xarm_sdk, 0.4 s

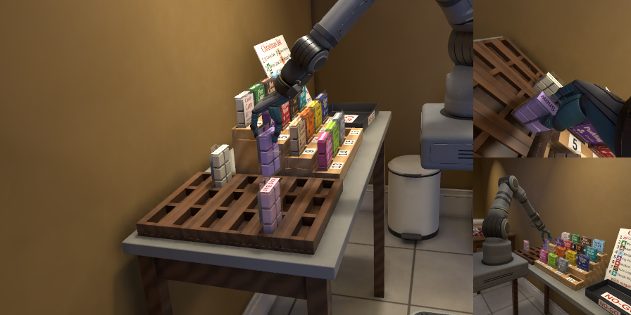R 510 193 927, 0 0 -100, 99 -11 0, 20, tips 13 24 104, 17 56 105, 3 57 105. Base. Camera 177 1244 1259, 35 -88 -32, -94 -34 -10
arm.set_servo_cartesian([509.7, 193.4, 926.9, -179.9, 0.1, 83.5])
arm.set_gripper_position(213)
arm.move_thumb(13.0, 23.6, 104.3)
arm.move_index(17.2, 56.3, 104.8)
arm.move_middle(2.9, 56.5, 105.0)
base.move(0.0, 0.0, 0.0)

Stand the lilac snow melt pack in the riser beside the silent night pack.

arm.set_servo_cartesian([503.6, 190.4, 1016.6, -178.8, -0.9, 61.4])
arm.set_gripper_position(57)
arm.move_thumb(13.9, 37.2, 100.6)
arm.move_index(17.0, 47.8, 102.3)
arm.move_middle(3.2, 51.3, 103.3)
base.move(0.1, 0.1, 0.0)
